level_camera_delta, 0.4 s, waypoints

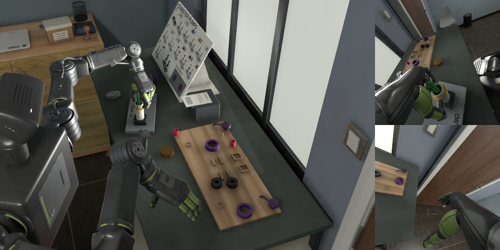R -34 903 716, 0 100 0, 99 0 -15, 96, tips 15 -12 123, 21 106 124, 4 106 125, -13 107 122, -28 104 102. L -195 1081 1375, -15 98 -15, -67 1 74, 30, tips 16 -15 108, 16 -78 108, 6 -43 71, -10 -41 61, -22 -40 55. Base. Camera 1183, 0 65 76, 100 0 0

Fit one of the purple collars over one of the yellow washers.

R500500500500500500500 L500426500500500500500t500500500i500500500m500500503r500501505l501500503 B500500500
